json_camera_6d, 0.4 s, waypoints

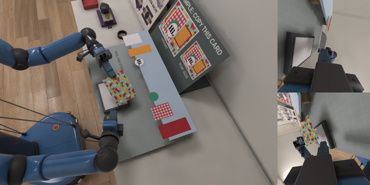R -107 90 718, -3 -53 85, -2 85 53, 0. L -118 -79 755, 53 83 -17, 14 -28 -95, 0. Base. Camera 1630, 3 -44 -90
{"right": {"position": [-0.107, 0.090, 0.718], "rotation": [0.999, -0.001, 0.034, -0.017, 0.848, 0.530], "gripper": 0.000}, "left": {"position": [-0.118, -0.079, 0.755], "rotation": [0.833, -0.483, 0.270, 0.144, -0.282, -0.949], "gripper": 0.000}, "base": [0.000, 0.000, 0.000]}

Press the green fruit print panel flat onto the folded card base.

{"right": {"position": [-0.107, 0.090, 0.718], "rotation": [0.999, -0.001, 0.033, -0.017, 0.847, 0.531], "gripper": 0.000}, "left": {"position": [-0.139, -0.070, 0.771], "rotation": [0.938, -0.298, 0.174, 0.093, -0.269, -0.959], "gripper": 0.000}, "base": [0.000, 0.000, 0.000]}
